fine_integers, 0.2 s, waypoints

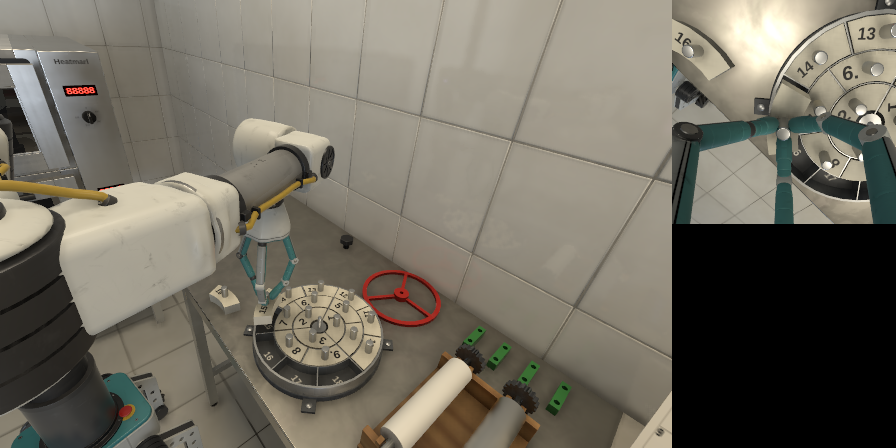R 308 -453 97, -4 1 -100, 15 -99 -2, 9, tips 0 -12 199, 9 6 199, -8 5 199. Base. Camera 6 -819 543, 70 50 -51, 61 -79 7
30829,-45269,9669,-31174,-2294,627,882,0,-1182,19888,947,573,19886,-820,487,19941,0,0,0

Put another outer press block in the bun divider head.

30788,-45364,8531,-31197,-2191,608,0,0,-209,19586,-341,-207,19308,424,-246,19427,5,4,-1
